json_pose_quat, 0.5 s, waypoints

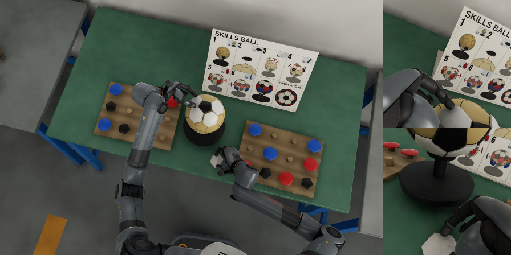R 500 5 796, -7 41 -91, 100 6 -5, 20, tips 17 22 123, 26 72 125, 6 45 64, -13 42 57. L 659 137 1022, -17 -83 -53, -86 -14 48, 20, tips 16 -21 123, 26 -71 125, 6 -45 65, -13 -42 58. Base. Camera 103 66 2334, 32 4 -95, 13 -99 0
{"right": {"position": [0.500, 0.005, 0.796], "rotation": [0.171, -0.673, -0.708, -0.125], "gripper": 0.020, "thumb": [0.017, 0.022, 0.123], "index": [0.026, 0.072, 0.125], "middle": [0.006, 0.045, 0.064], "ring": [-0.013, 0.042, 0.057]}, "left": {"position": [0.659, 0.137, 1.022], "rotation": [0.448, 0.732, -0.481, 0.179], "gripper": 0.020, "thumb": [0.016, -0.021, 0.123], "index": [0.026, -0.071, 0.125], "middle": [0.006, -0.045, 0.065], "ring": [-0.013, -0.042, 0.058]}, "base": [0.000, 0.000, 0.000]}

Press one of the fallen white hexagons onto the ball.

{"right": {"position": [0.500, 0.004, 0.793], "rotation": [0.170, -0.673, -0.709, -0.124], "gripper": 0.005, "thumb": [0.018, 0.038, 0.119], "index": [0.025, 0.055, 0.121], "middle": [0.006, 0.045, 0.063], "ring": [-0.013, 0.041, 0.058]}, "left": {"position": [0.659, 0.135, 1.019], "rotation": [0.443, 0.734, -0.485, 0.173], "gripper": 0.017, "thumb": [0.017, -0.022, 0.123], "index": [0.026, -0.070, 0.125], "middle": [0.006, -0.045, 0.071], "ring": [-0.013, -0.041, 0.063]}}
